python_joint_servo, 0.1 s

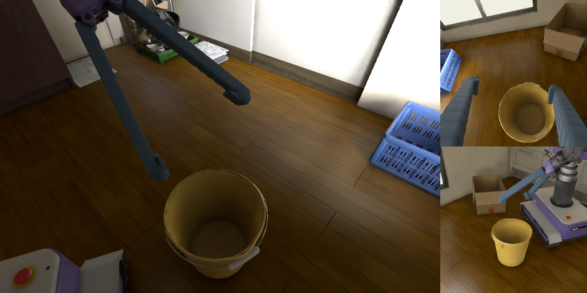R joints 40 76 113 -96 40 41, 256 -535 511, -45 -45 -77, -39 88 -28, 190. Torso joints 149. Camera -84 -472 823, 68 -19 -71, -31 -95 -4
arm.servo_j([0.706, 1.329, 1.972, -1.681, 0.695, 0.707])
arm.gripper.move(0.190)
torso.move(0.149)

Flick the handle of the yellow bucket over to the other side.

finish()
